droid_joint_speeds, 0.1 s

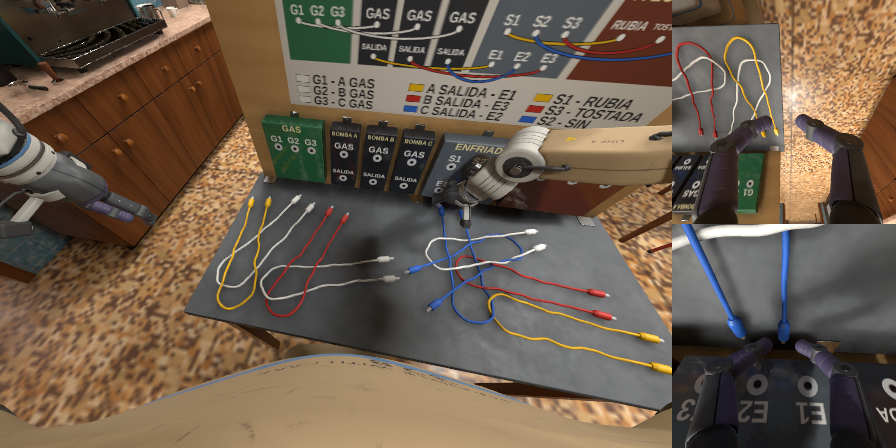R joints 95 36 -123 85 -45 -18 58, 536 -337 44, 44 -8 -89, 17 99 0, 27, tips 0 -22 146, 0 21 147. L joints 145 60 -127 130 -76 17 55, 339 363 244, 20 -4 -98, 17 99 0, 27, tips 0 22 146, 0 -22 147. Torso joints 528. Base. Head 0 54. Camera 93 0 568, 58 0 -81, 0 -100 0

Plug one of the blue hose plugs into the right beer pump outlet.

[-0.07, 0.00, -0.02, -0.04, 0.11, -0.04, -0.08, 0.79, 0.000, 0.000, 0.000, 0.000, 0.000, 0.000, 0.00, 0.00, 0.00, 0.00, 0.00, 0.00, 0.00, 0.79, 0.000, 0.000, 0.000, 0.000, 0.000, 0.000, 0.000, 0.000, 0.000, 0.00, 0.00, 0.00]
